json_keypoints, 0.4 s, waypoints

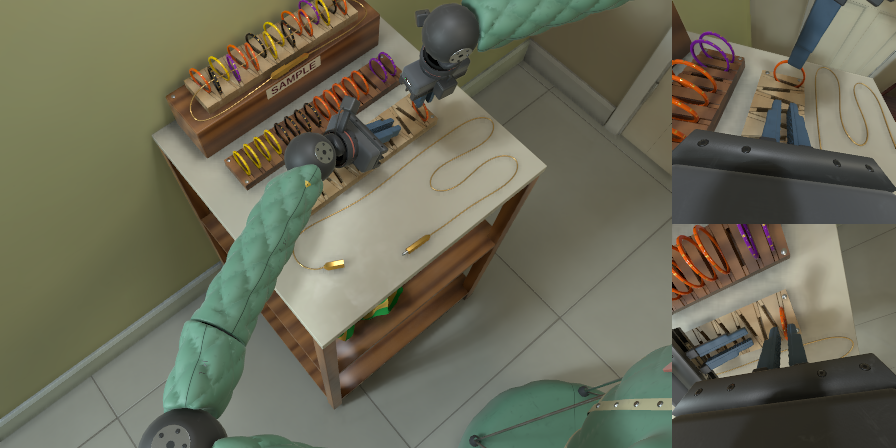R 754 -145 76, 17 -3 -99, -21 -98 0, 11. L 765 -72 38, -5 -90 -43, -100 5 -1, 10. Camera 337 422 1017, 32 -26 -91, -67 -74 -2
{"right": {"points": [734.2, -140.5, 194.4, 757.3, -129.3, 76.1, 750.9, -159.9, 76.1]}, "left": {"points": [770.2, 36.1, 89.4, 749.8, -71.3, 37.7, 779.6, -72.9, 37.8]}}

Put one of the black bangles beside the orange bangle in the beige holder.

{"right": {"points": [885.3, -114.0, 205.6, 861.1, -96.9, 88.3, 858.9, -128.2, 88.4]}, "left": {"points": [770.7, 36.6, 88.9, 750.2, -70.8, 37.3, 780.1, -72.4, 37.5]}}
